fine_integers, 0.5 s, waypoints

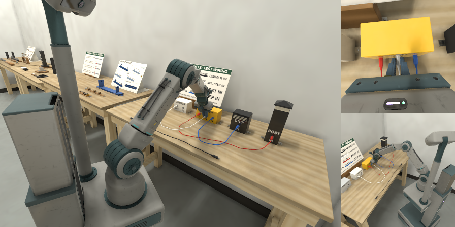R 676 313 51, 45 21 -87, 43 -90 0, 12. Base. Camera -31 -499 519, 43 80 -41, 89 -45 5
67631,31311,5110,-28615,-6451,-7664,1178,0,0,0

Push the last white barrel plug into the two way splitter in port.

67587,31243,5093,-28620,-6445,-7669,3178,8,1,2
